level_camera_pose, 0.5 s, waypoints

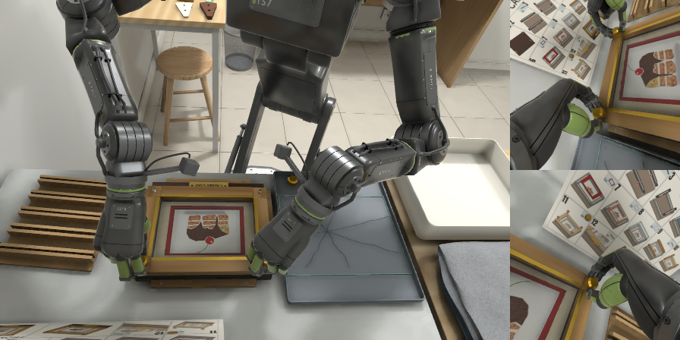R -157 595 294, 0 100 0, -2 0 -100, 17, tips 15 32 124, 24 63 125, 6 64 124, -10 40 58, -21 40 53. L 76 595 303, 0 100 0, 76 0 65, 17, tips 15 -31 124, 24 -64 126, 6 -62 125, -10 -41 58, -21 -41 52. Base. Camera 1452, 7 75 66, 100 -9 0
R461649324500600500498500400017t500500500i500500500m500500500r500500500l500500500 L519649326500600500576500565017t500500500i500500500m500500500r500500500l500500500 B500500500

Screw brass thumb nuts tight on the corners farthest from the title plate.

R461649323501600500417500444002t502515496i499494499m500493498r499502498l500501498 L519649326500600500597500476001t501485495i499509497m499506498r500498498
